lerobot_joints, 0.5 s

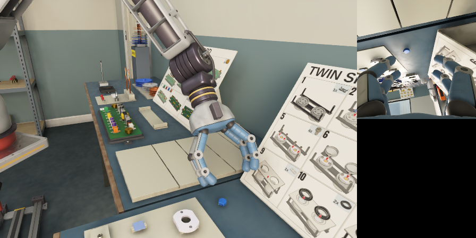R joints 71 40 103 -70 36 43, 370 -650 64, -43 -48 -77, 61 -78 14, 80, tips 18 -52 147, 18 45 146, -18 45 146, -18 -45 146. Torso joints 361. Base. Camera -45 -692 339, 87 32 -37, 35 -94 0
{"j1.pos": 71.4, "j2.pos": 40.4, "j3.pos": 103.4, "j4.pos": -70.2, "j5.pos": 36.3, "j6.pos": 42.7, "grip.pos": 64, "thumb_x.pos": 18.4, "thumb_y.pos": -51.6, "thumb_z.pos": 146.7, "index_x.pos": 18.4, "index_y.pos": 44.7, "index_z.pos": 145.9, "middle_x.pos": -18.4, "middle_y.pos": 44.8, "middle_z.pos": 145.8, "ring_x.pos": -18.4, "ring_y.pos": -45.2, "ring_z.pos": 146.3, "t1.pos": 360.6, "forward.pos": 0.0, "left.pos": 0.0, "turn_left.pos": 0.0}

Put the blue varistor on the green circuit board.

{"j1.pos": 75.2, "j2.pos": 43.4, "j3.pos": 90.0, "j4.pos": -31.8, "j5.pos": 44.5, "j6.pos": 32.0, "grip.pos": 35, "thumb_x.pos": 18.4, "thumb_y.pos": -34.0, "thumb_z.pos": 133.8, "index_x.pos": 18.4, "index_y.pos": 23.9, "index_z.pos": 130.2, "middle_x.pos": -18.4, "middle_y.pos": 23.4, "middle_z.pos": 130.1, "ring_x.pos": -18.4, "ring_y.pos": -24.2, "ring_z.pos": 130.5, "t1.pos": 360.6, "forward.pos": 0.0, "left.pos": 0.0, "turn_left.pos": 0.0}
